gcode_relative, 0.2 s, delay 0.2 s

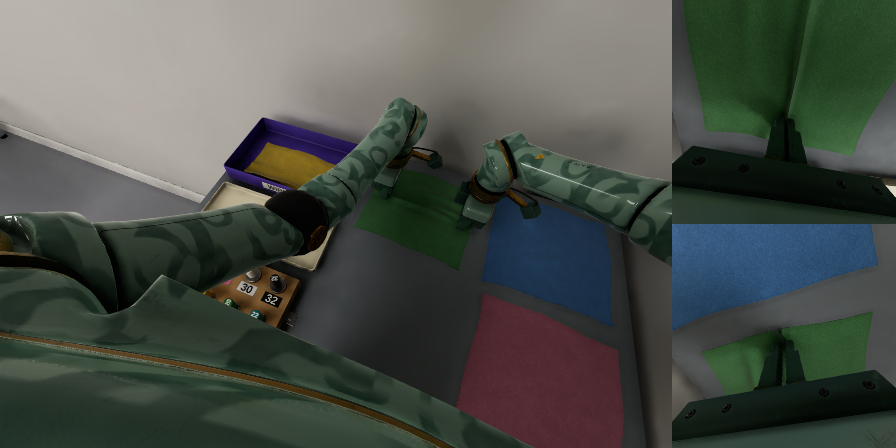R 552 -109 14, 1 -1 -100, -100 6 -1, 7. L 565 84 13, -1 0 -100, -100 5 1, 2. Base. Camera 121 26 578, 48 20 -86, 39 -92 0

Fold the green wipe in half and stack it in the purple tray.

T1 G91 G1 X0.5 Y0.0 Z9.0 A0.0 B0.0 C0.0 S7.3
T2 G91 G1 X-0.1 Y-0.8 Z8.9 A0.0 B0.0 C0.0 S0.0
